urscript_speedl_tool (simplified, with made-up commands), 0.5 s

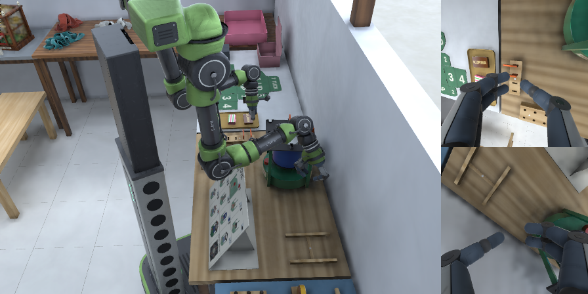R 312 1096 1079, 0 100 0, -73 0 68, 30, tips 0 -24 129, 12 23 131, -12 23 131. L 119 1126 1551, 8 96 28, -3 29 -96, 17, tips 0 18 145, 12 -17 147, -12 -16 146. Base. Camera 1327, -2 65 76, 100 4 0

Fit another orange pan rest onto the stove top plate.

right: speedl(in_tool([0.000, 0.000, 0.000, 0.00, 0.00, 0.00]), a=5)
right: rq_move(194)
right: set_thumb([0.000, 0.000, 0.000])
right: set_index([0.000, 0.000, 0.000])
right: set_middle([0.000, 0.000, 0.000])
left: speedl(in_tool([-0.054, -0.014, 0.075, -0.01, 0.18, 0.71]), a=5)
left: rq_move(220)
left: set_thumb([0.000, 0.000, 0.000])
left: set_index([0.000, 0.000, 0.000])
left: set_middle([0.000, 0.000, 0.000])
set_base([0.000, 0.000, 0.000])
